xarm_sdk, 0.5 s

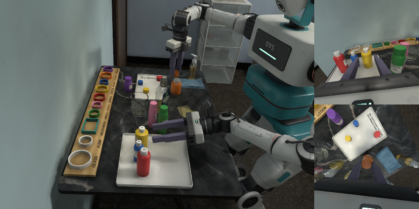R 399 -289 119, 1 -1 -100, -86 -51 -1, 39. L 604 88 80, 93 -27 -25, -28 -96 0, 59. Base. Camera 848 784 710, -27 -78 -56, -96 28 7
right.set_servo_cartesian([399.1, -289.2, 119.4, -179.7, -0.6, -59.6])
right.set_gripper_position(257)
left.set_servo_cartesian([604.4, 88.0, 80.2, -179.7, -75.5, -16.5])
left.set_gripper_position(389)
base.move(0.0, 0.0, 0.0)

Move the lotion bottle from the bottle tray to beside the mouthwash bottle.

right.set_servo_cartesian([374.8, -263.6, 123.4, -179.9, 0.0, -59.6])
right.set_gripper_position(179)
left.set_servo_cartesian([604.7, 87.8, 74.4, -180.4, -75.6, -15.3])
left.set_gripper_position(385)
base.move(-0.2, 0.0, 0.0)
